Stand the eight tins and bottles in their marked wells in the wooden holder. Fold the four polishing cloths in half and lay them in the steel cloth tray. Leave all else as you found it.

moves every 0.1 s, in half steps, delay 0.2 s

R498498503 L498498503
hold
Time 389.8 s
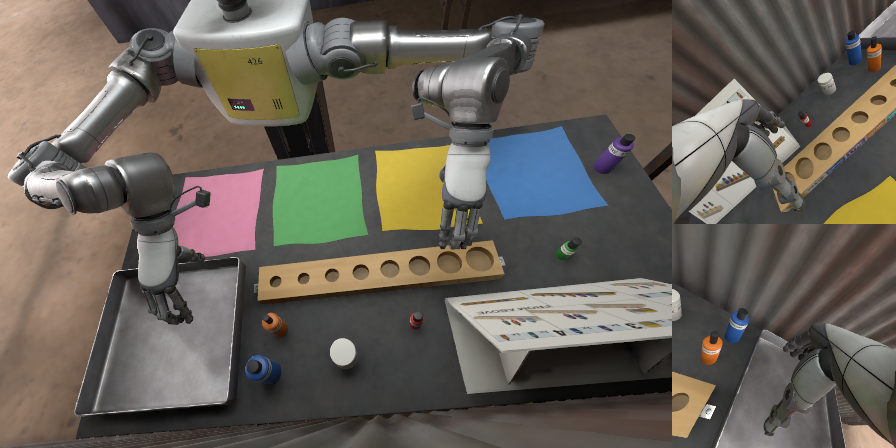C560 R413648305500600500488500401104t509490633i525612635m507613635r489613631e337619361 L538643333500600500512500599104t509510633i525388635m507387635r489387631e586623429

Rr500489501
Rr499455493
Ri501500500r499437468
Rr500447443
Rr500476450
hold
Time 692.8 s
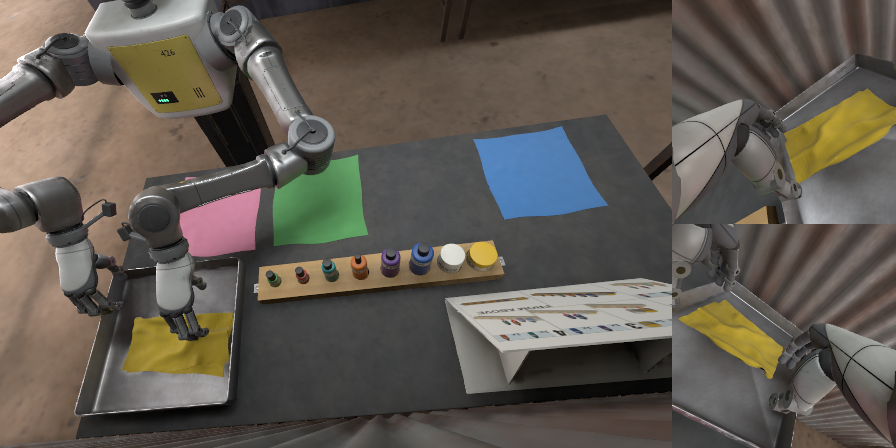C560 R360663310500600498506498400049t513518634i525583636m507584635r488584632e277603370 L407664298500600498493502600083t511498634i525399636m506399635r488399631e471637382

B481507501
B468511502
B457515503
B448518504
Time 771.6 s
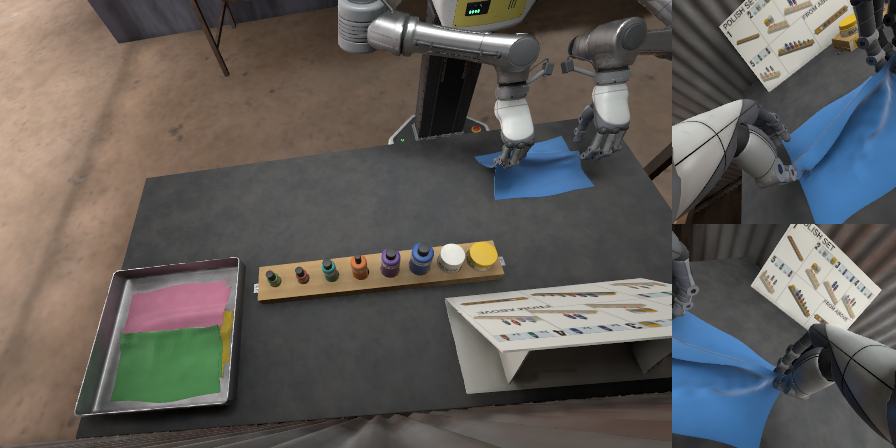C560 R588670386500600498507498400000t517542634i525556635m506559636r489551632e504605437 L636674394500600498493502600039t514477634i525422635m507421636r489421632e715646455

R504478501t502517494 L497488500
R504476501t502517494 L497486500
R504478501t502517494 L497488500
R504478501t502517494 L497492500
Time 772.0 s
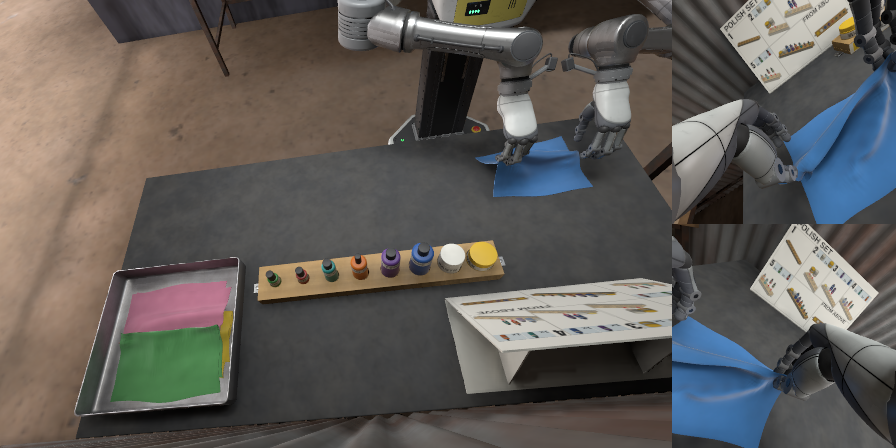C560 R589666386500600498507498400000t517542634i525556635m506559636r489551632e504603438 L636672393500600498493502600039t514477634i525422635m507421636r489421632e714645454

R504478501t502517494
R503478500t502517494
R502480501t502517494
R502486501t502517494
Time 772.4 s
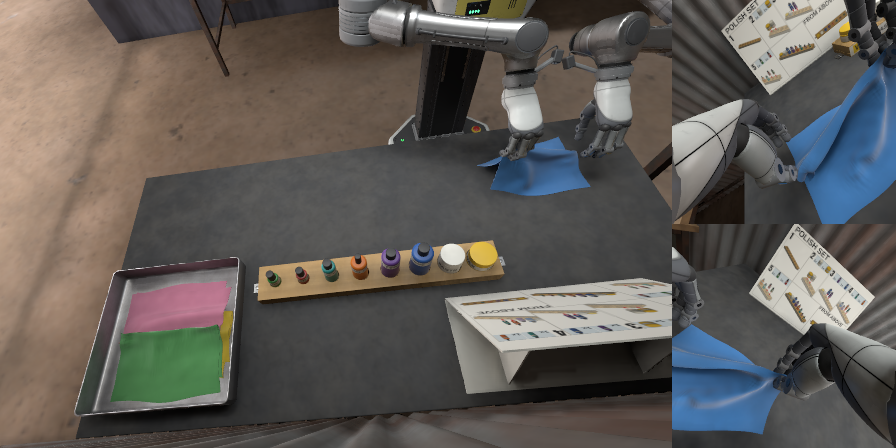C560 R590662385500600498507498400000t517542634i525556635m506559636r489551632e505601438 L635671393500600498493502600039t514477634i525422635m507421636r489421632e713644454

R502492501t502517494
Rt502517494
Rt502517494
Rt502517494
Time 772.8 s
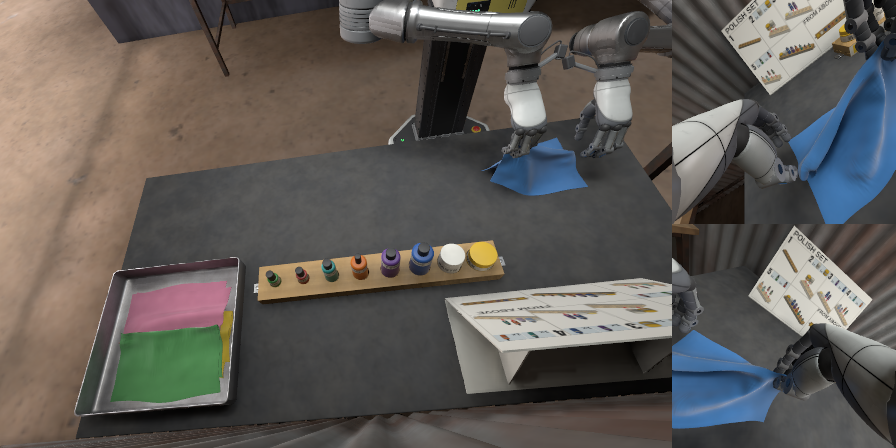C560 R590660385500600498507498400000t517542634i525556635m506559636r489551632e505600438 L635671393500600498493502600039t514477634i525422635m507421636r489421632e713644454

Rt502517494
Rt502517494 Lt500498500m500501500r500501500
Rt502517494 L498500499t500497500i500501500r500503500
R500500503t502517494 L499502494t501493499i499503500m500502500r500506500
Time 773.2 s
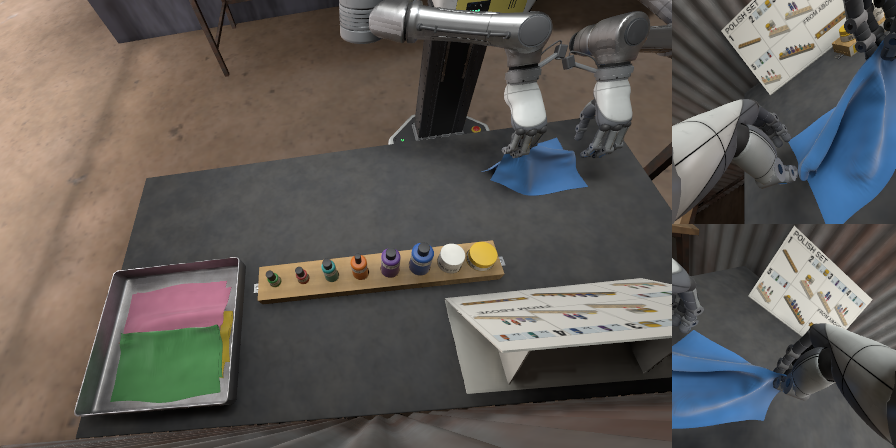C560 R590660385500600498507498400000t517542634i525557635m506559636r489551632e505599438 L635671393500600498493502600039t514477634i525422635m507421636r489421632e713644454

R500502503t502517494 L498506489503500500500t500498500i500502500m500502500r500502500
R502506501t502517494 L497512483t500498500i500504500m500505500r500503500
R500506500t502517494 L496516478503500500500t500497500i500505500m500505500r500504500
R500506500t502517494 L497516476503500500500t501496500i500505500m500505500
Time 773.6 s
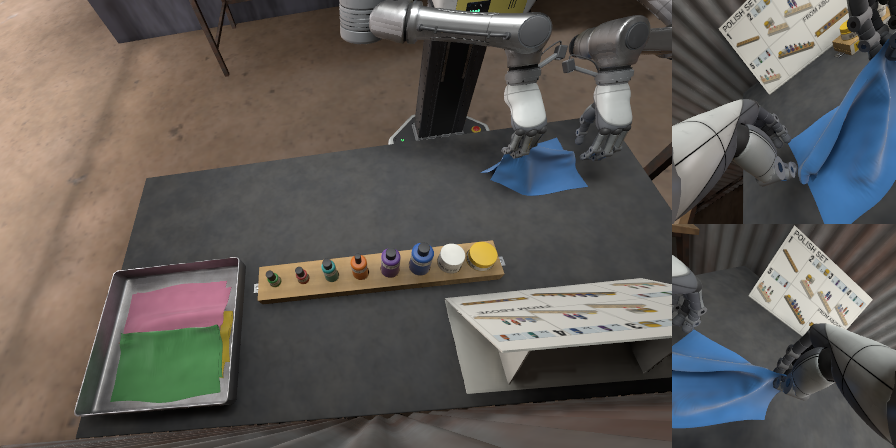C560 R590660385500600498507498400000t517542634i525557635m506559636r489551632e505600438 L635672391500600499493501600032t515472634i525424635m507423635r489425632e713644453

R502506501t502517494 L497514476502500501500t501496500i500505500m500505500r500506500
R503506500t502517494 L497516476503500502500t501496500i500505500m500505500
R503506500t502517494 L499518480i500505500m500505500r500504500
R502508501t502517494 L499518484t500499500i500502500m500501500r500503500
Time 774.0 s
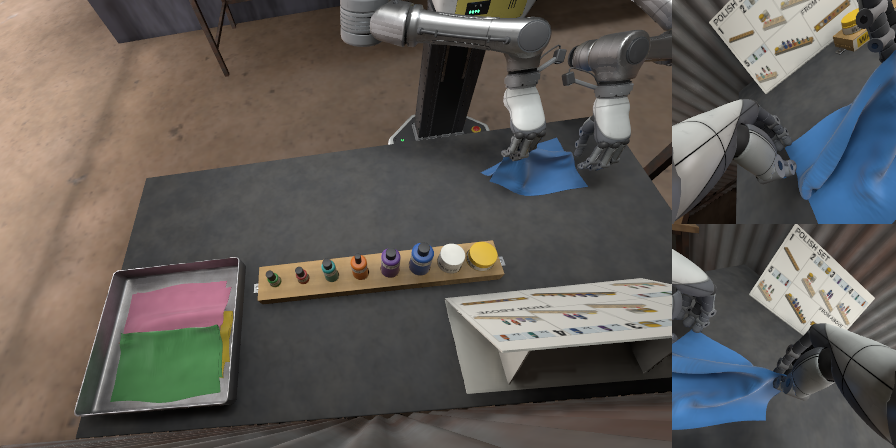C560 R591662385500600498507498400000t517542634i525557635m506559636r489551632e505601437 L634676385500600502493498600022t515468634i525430636m507430636r489431632e710645452

R502508501t502517494 L498520489500500500500t500494498i499504499m500502499
R502506501t502517494 L499524494t500498500i500501500m500502500e496506499
R502506501t502517494 L500526500500500500500t500497499i500503499m500502499
R502506501t502517494 L500524503t500493498i500505499m500503499
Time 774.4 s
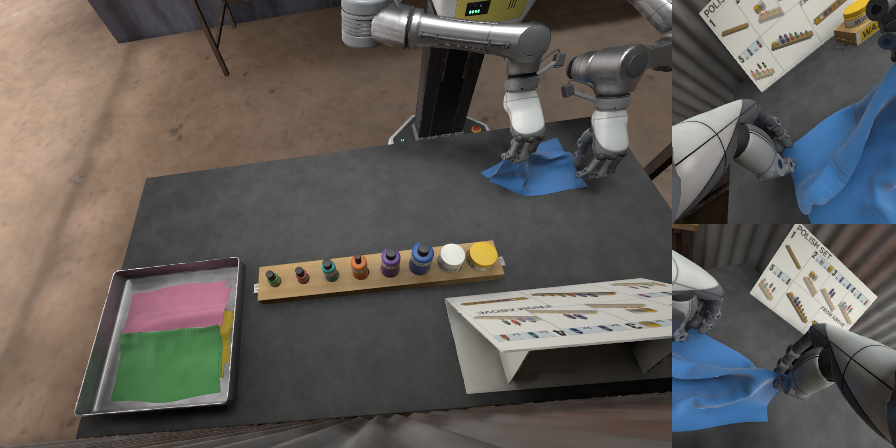C560 R591664384500600498507498400000t517542634i525557635m506559636r489551632e506602437 L634681382500600503493497600013t516464633i524435635m507434635r489435632e708647451

R502504501t502517494 L500520503t500500501i500500501m500501500
R502502501t502517494 L500516503t500498500i500501500m500501500
Rt502517494 L499510502t499505502i500497501m500499501
R499500502t502517494 L499504502t500502501i500498500
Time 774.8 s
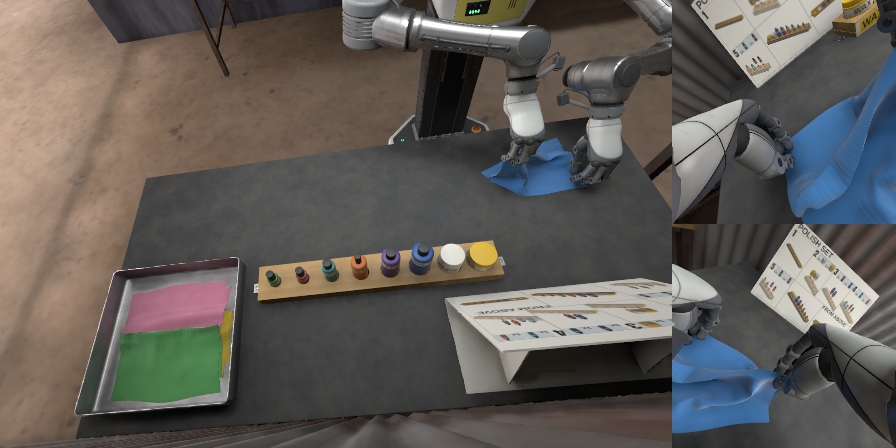C560 R591666384500600498507498400000t517542634i525557635m506559636r489551632e506603436 L634686382500600503493497600008t517461633i525437635m507436635r489435632e708649452

Rt502517494 L501500498
Rt502517494 L502500494
Rt502517494 L501500488
Rt502517494 L501500481i501497501m500498501
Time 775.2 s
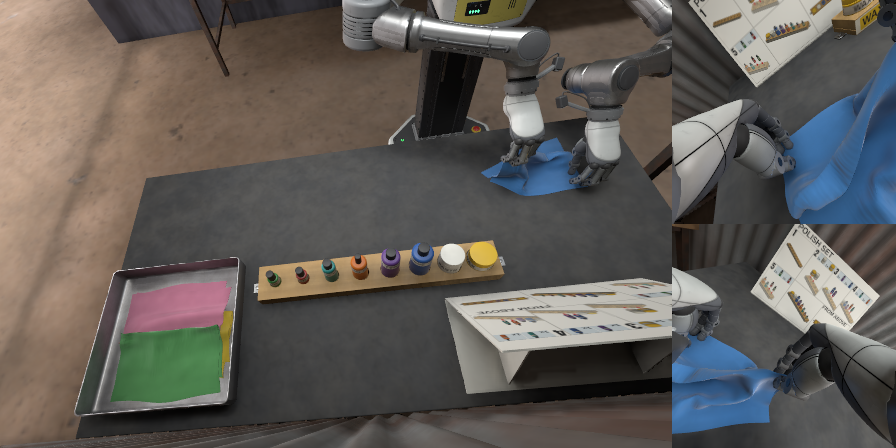C560 R591666384500600498507498400000t517542634i525557635m506559636r489551632e506603436 L634687381500600503493497600011t516464635i524437635m506436635r489435632e708650452

Rt502517494 L502500480
Rt502517494 L502500480i501496501
Rt502517494 L502500480m500497501
Rt502517494 L502500480i500495501
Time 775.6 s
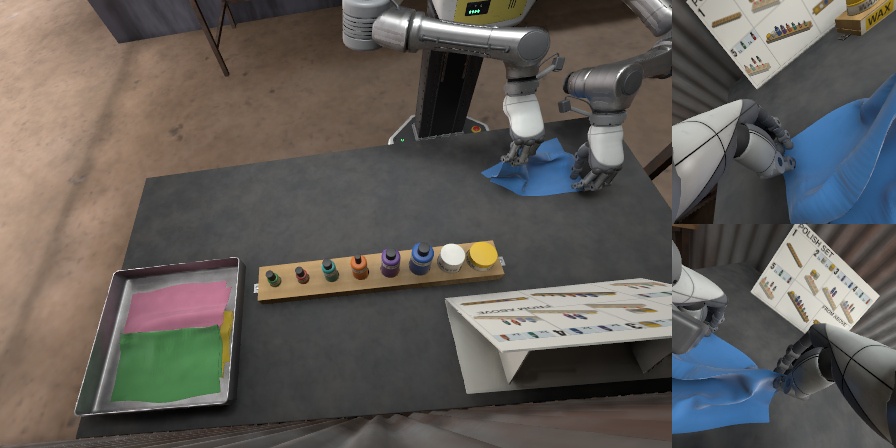C560 R591666384500600498507498400000t517542634i525557635m506559636r489551632e506603436 L634687377500600503493497600011t516464635i525437635m506437635r489435632e706650451

Rt502517494 L502500480m500497501
Rt502517494 L500500478m500497501
Rt502517494 L500500478
Rt502517494 L503500478i501496502
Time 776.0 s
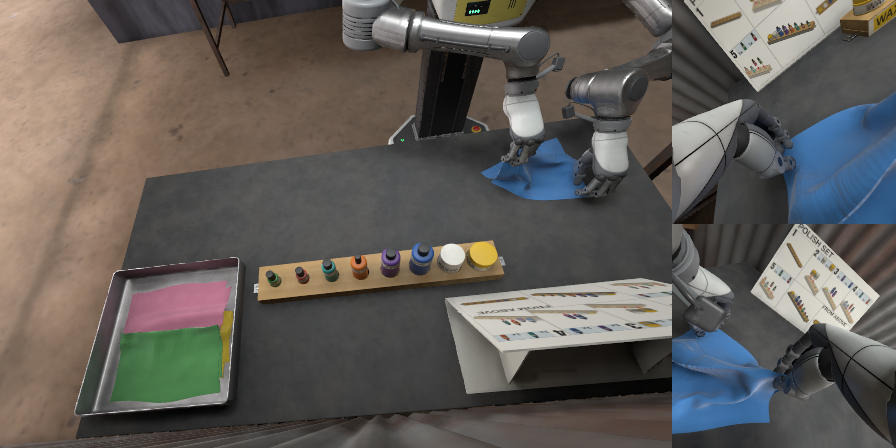C560 R591666384500600498507498400000t517542634i525557635m506559636r489551632e506603436 L635687372500600504493496600011t516463635i524436635m506436635r489435632e704649450

Rt502517494 L504500481m500497501
Rt502517494 L503500482
Rt502517494 L501498488i501495501
Rt502517494 L501494496
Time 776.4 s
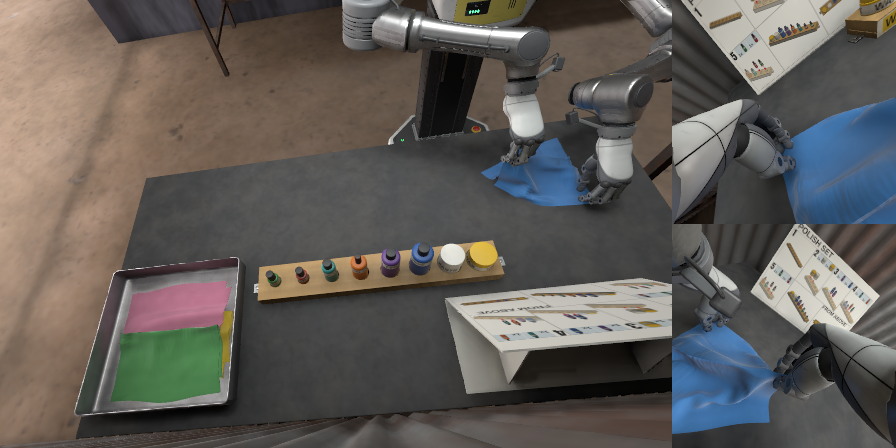C560 R591666384500600498507498400000t517542634i525557635m506559636r489551632e506603436 L635687368500600503493497600012t516463635i525436636m506434635r489435632e702648449

Rt502517494 L500486500
Rt502517494 L500474503i500499500m500501500
Rt502517494 L500464503i499503500m500502500e499476492
Rt502517494 L499462502i499503499
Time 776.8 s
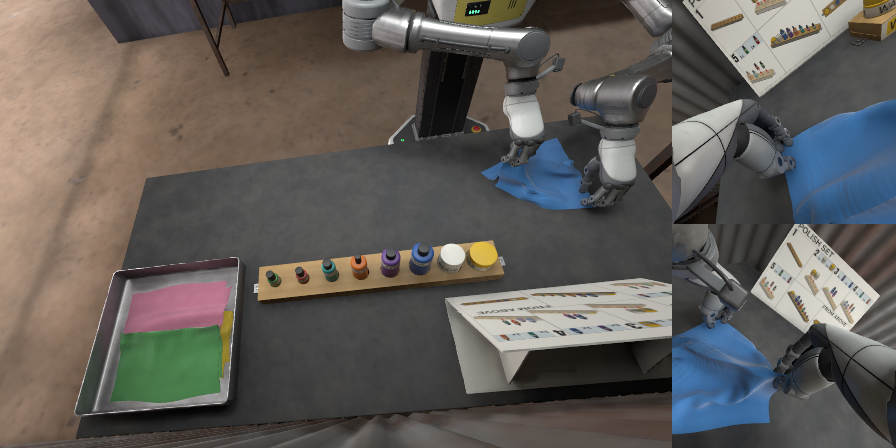C560 R591666384500600498507498400000t517542634i525557635m506559636r489551632e506603436 L635686366500600503493497600015t516463635i526432636m506433636r489435632e701647448

Rt502517494 L499468502
Rt502517494 L500476503i500501499
Rt502517494 L500484503
Rt502517494
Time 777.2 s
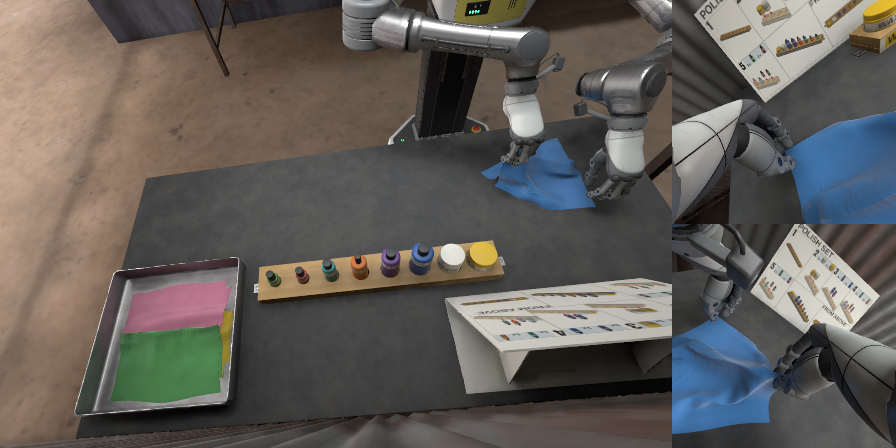C560 R591666384500600498507498400000t517542634i525557635m506559636r489551632e506603436 L635679366500600503493497600013t516463635i525435635m506435636r489435632e702643447

Rt502517494
Rt502517494
Rt502517494
Rt502517494 L501498506t499503499i500497500m500497499r500497500
Rt502517494 L500498510t500501499i500499500m500500499r500499500
Rt502517494 L496500519498500499500t500503500i500497500m500497500r500497500
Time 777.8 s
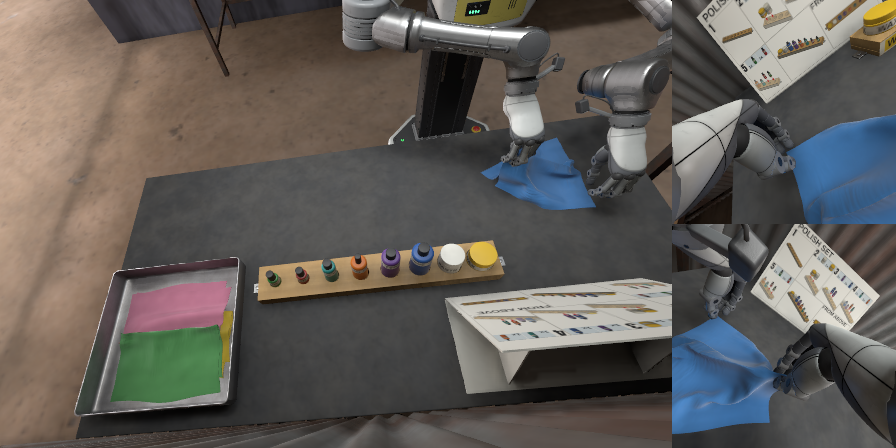C560 R591666384500600498507498400000t517542634i525557635m506559636r489551632e506603436 L635678366500600503493497600013t516464635i525435635m506435636r489435632e702642447

Rt502517494 L494500530497500500500
Rt502517494 L492500536497500500500t499505500i500496500m500495500r500495500
Rt502517494 L493500539496500499500i500496500
Rt502517494 L493502539496500499500
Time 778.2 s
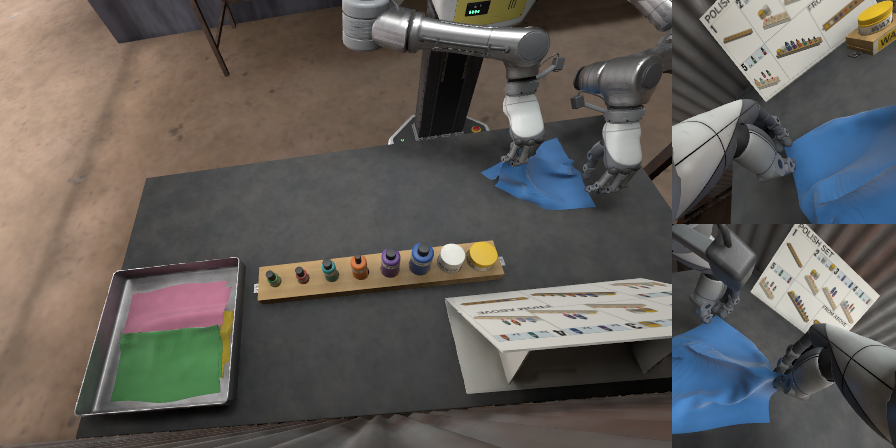C560 R591666384500600498507498400000t517542634i525557635m506559636r489551632e506603436 L634678371500600502493498600019t516466634i525432635m506432635r489432632e703643448

Rt502517494 L493500539
Rt502517494 L494500537498500499500t499503500i500497500m500497500r500497500
Rt502517494 L492502536497500500500t499507500i500494500m500493500r500493500
Rt502517494 L494508530497500500500t499508500i500493500m500492500r500492500
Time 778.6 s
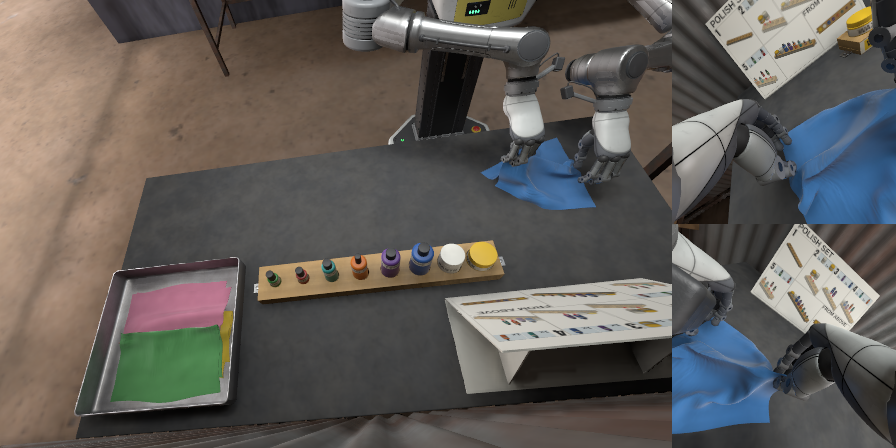C560 R591666384500600498507498400000t517542634i525557635m506559636r489551632e506603436 L633678378500600499493501600025t515470634i525428635m506429635r489428632e706646450

Rt502517494 L495514521
Rt502517494 L498520513e502508504
Rt502517494 L498526506
Rt502517494 L499524502
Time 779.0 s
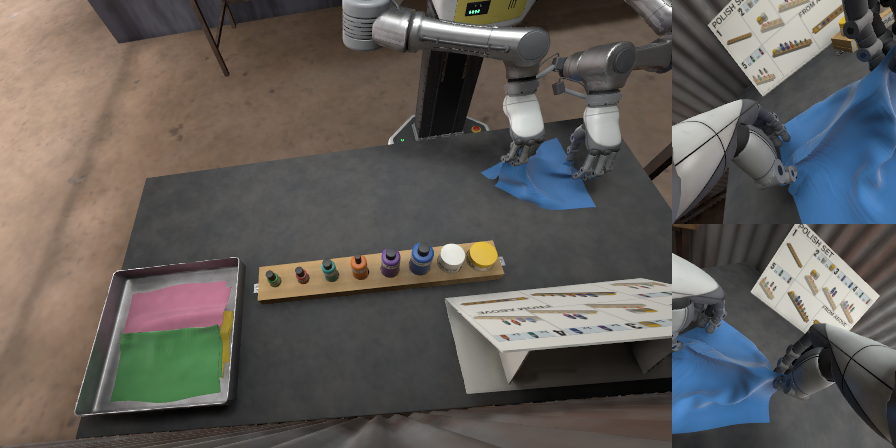C560 R591666384500600498507498400000t517542634i525556635m506559636r489551632e506603436 L631681384500600497493503600041t514478634i525421635m506420635r489420632e708649452

Rt502517494 L499520502
Rt502517494 L500514503498500499500
Rt502517494 L500512503
Rt502517494 L500512503
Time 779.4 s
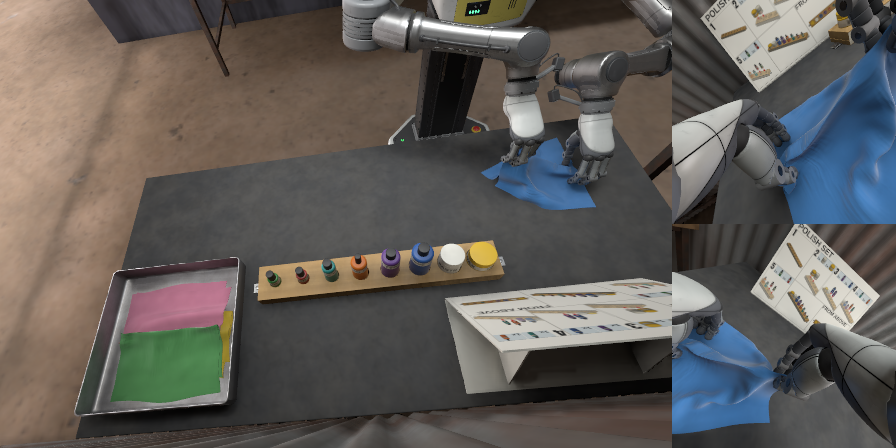C560 R591666384500600498507498400000t517542634i525557635m506559636r489551632e506603436 L631685384500600497493503600042t514478634i525421635m506420635r489420632e708651453

Rt502517494 L502508501
Rt502517494
Rt502517494 Lt500501501
Rt502517494
Rt502517494
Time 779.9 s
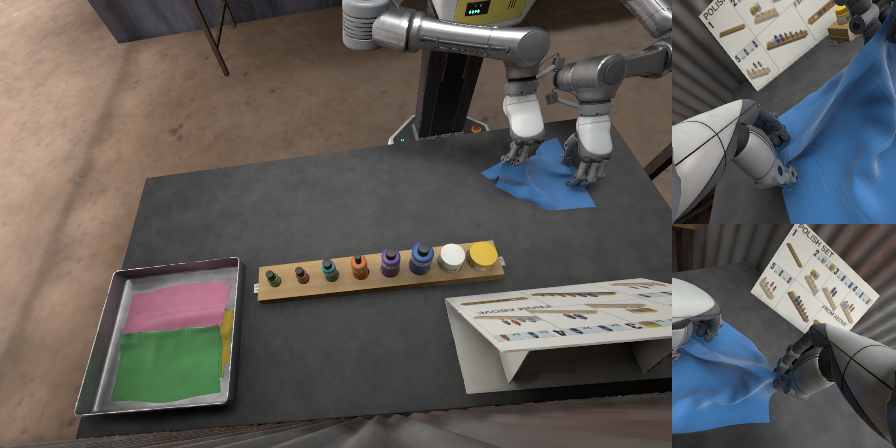C560 R591666384500600498507498400000t517542634i525557635m506559636r489551632e506603436 L631687384500600497493503600041t514478634i525421635m506420635r489420632e708652453

Rt502517494 Lt500501500r500501500
Rt502517494 Lt501497500i500503500m500503500r500505500
Rt502517494 Lt501495500i500504500m500505500r500506500
Rt502517494 Li500504500r500506500
Rt502517494 Lt501495500i500504500m500505500r500506500
Rt502517494 Lt501494500i500504500m500505500r500506500
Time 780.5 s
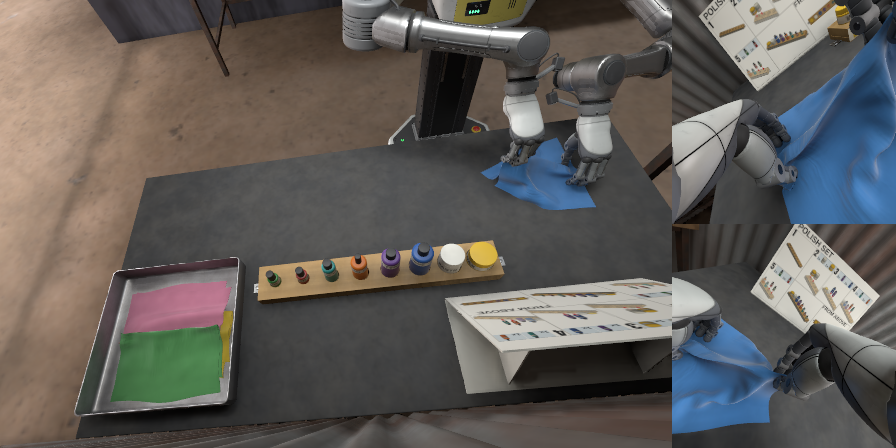C560 R591666384500600498507498400000t517542634i525556635m506559636r489551632e506603436 L631687384500600497493503600038t514477634i525423635m506423635r489424632e708652453

Rt502517494 Li500504500m500505500r500506500
Rt502517494 Lt500498499i500504500m500505500r500506500
Rt502517494 Li500504500m500505500r500506500
Rt502517494 Li500504500m500505500r500506499
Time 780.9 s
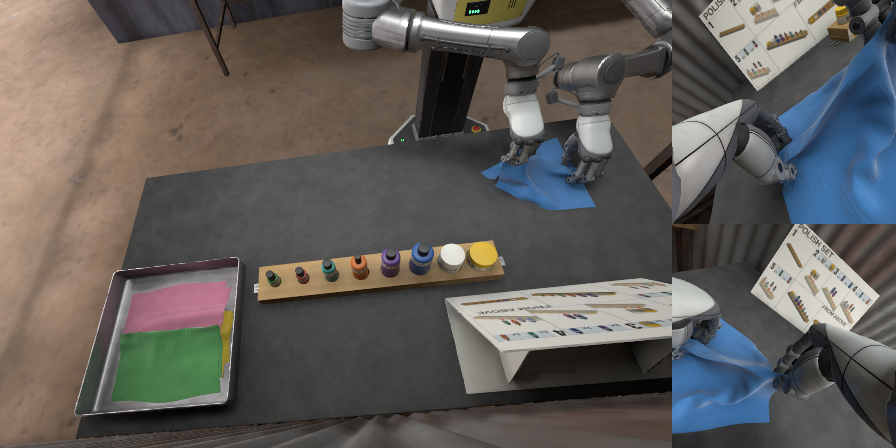C560 R591666384500600498507498400000t517542634i525556635m506559636r489551632e506603436 L631687384500600497493503600030t514475635i525428635m506429635r489431632e708652453

Rt502517494 Lt500499500i500504500m500505500r500506499
Rt502517494 Li500504500m500505500r500506500
Rt502517494 Li500504500m500505500
Rt502517494 Li500505500m500505500r500505500
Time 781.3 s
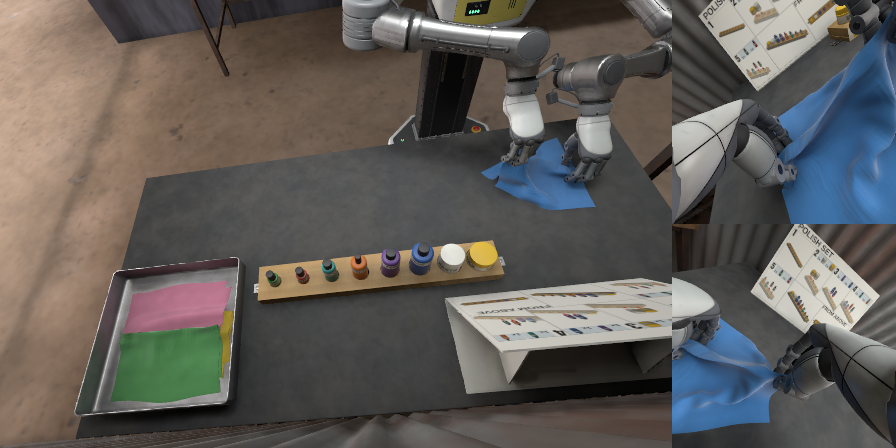C560 R591666384500600498507498400000t517542634i525556635m506559636r489551632e506603436 L631687384501600497493503600025t514476634i525433635m506435635r489439631e708652453

Rt502517494 Li500505500m500505500r500506500
Rt502517494 Li500505500m500505500r500506500
Rt502517494 Li500505500m500505500
Rt502517494 Li500505500m500505500
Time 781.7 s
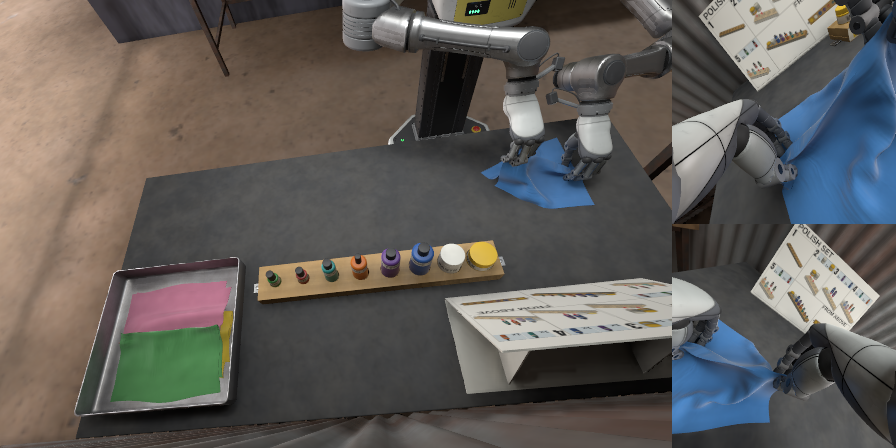C560 R591666384500600498507498400000t517542634i525556635m506559636r489551632e506603436 L631687384500600497493503600019t514475634i525439635m506441635r489445632e708652453

Rt502517494 Li500505500m500505500
Rt502517494 Li500505499
Rt502517494 Lt501491499i499503499m500501499
Rt502517494 Lt502484498i499505498m500503498
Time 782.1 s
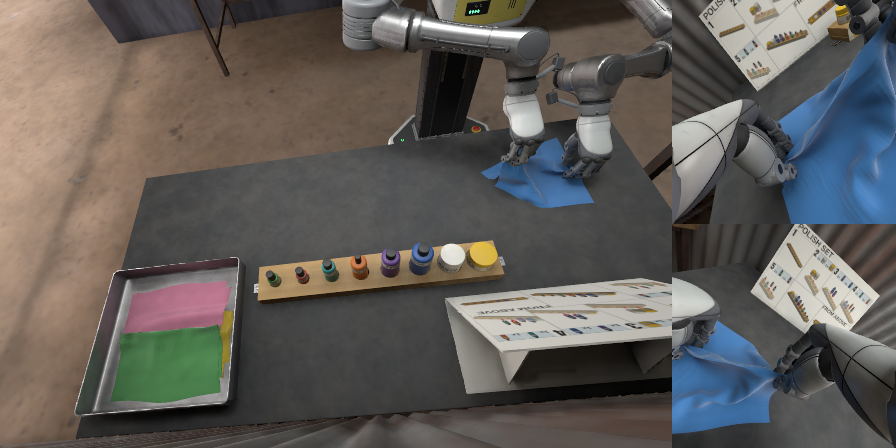C560 R591666384500600498507498400000t517542634i525556635m506559636r489551632e506603436 L631687384500600497493503600013t514475634i525444636m506447636r489449632e708652453

Rt502517494 Lt502478495i498507497m500504497
Rt502517494 Lt502480495i498508497m500505498
Rt502517494 Lt501483495
Rt502517494 Lt501483495
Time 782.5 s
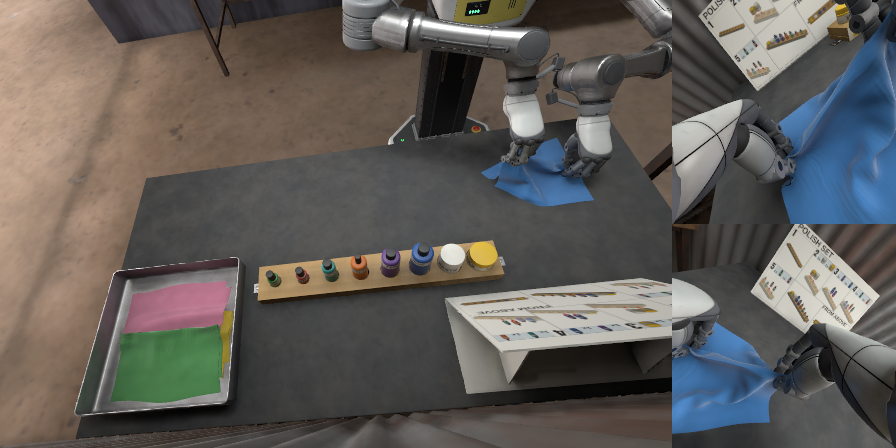C560 R591666384500600498507498400000t517542634i525556635m506559636r489551632e506603436 L631687384501600497493503600001t516467634i524449634m507450634r489449632e708652453

Rt502517494 Lt502483495i498507497
Rt502517494 Lt502482495
Rt502517494 Lt502482495
Rt502517494 Lt502482495i499508497
Rt502517494 Lt502482495
Rt502517494 L502498501t502482494
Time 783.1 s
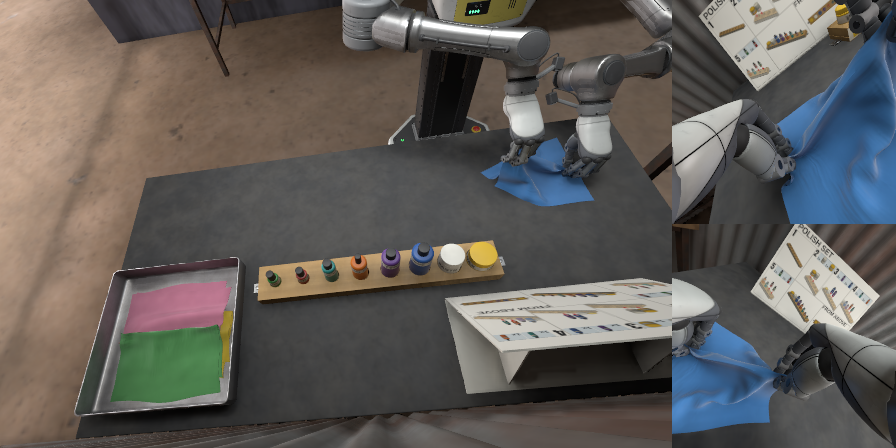C560 R591666384500600498507498400000t517542634i525556635m506559636r489551632e506603436 L631687384500600497493503600000t516466634i523450634m507449635r489449632e708652453

R499498502t502517494 L502494501t502481495
Rt502517494 L503490502t502481494
R498498503t502517494 L503486502t502481494
R496498502t502517494 L505482503t502481494
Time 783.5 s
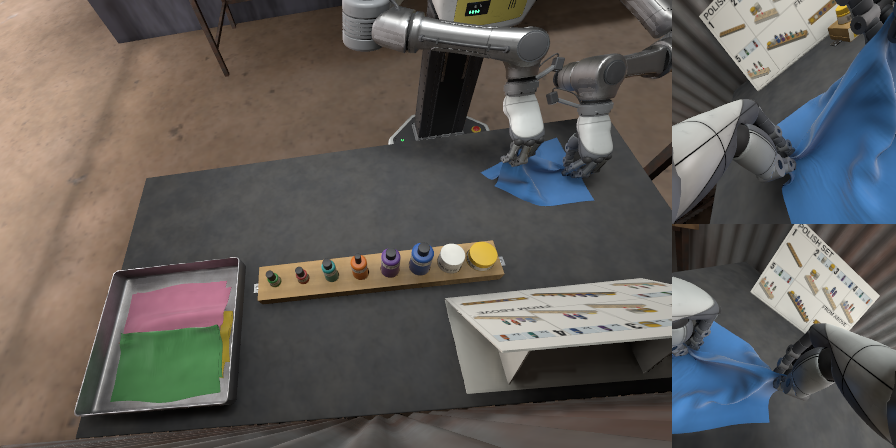C560 R591666384500600498507498400000t517542634i525556635m506559636r489551632e506603436 L632687384500600497493503600000t516466634i524452634m508449636r489449632e708652453

R496500502t502517494 L505480503t502481494
R496500502t502517494 L505478503t502481494
R493500503t502517494 L505474503502500501500t502481494
R493500503t502517494 L505472503t502481494
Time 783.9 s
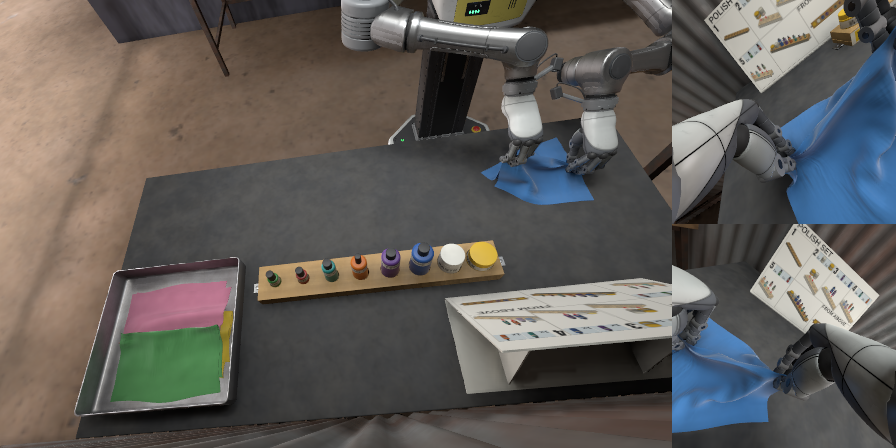C560 R590666384500600498507498400000t517542634i525556635m506559636r489551632e506603437 L633683384500600497493503600000t516466634i524452634m508448636r489449632e709651453

R493502503t502517494 L505472503t502481494
R494502501t502517494 L507472505t502481494
R496500502t502517494 L507474505t502481494e507478497
R496500502t502517494 L505476503t502481494e507478497
